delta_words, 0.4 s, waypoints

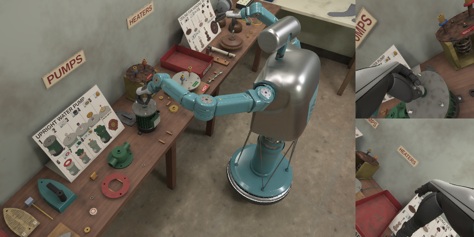R 292 1008 1706, -40 91 14, -85 -42 31, 96, tips 15 -12 123, 21 106 124, 4 106 125. L -181 1150 1164, -2 100 1, 98 2 -22, 6, tips 14 -36 124, 24 -60 126, 6 -54 121. Base. Camera 1347, 0 74 67, 100 0 0

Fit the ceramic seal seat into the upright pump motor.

R left 3 tipaway 0 L left 1 down 32 near 1 tipright 1 close 6t503481494i498510497m500502501 B500500500
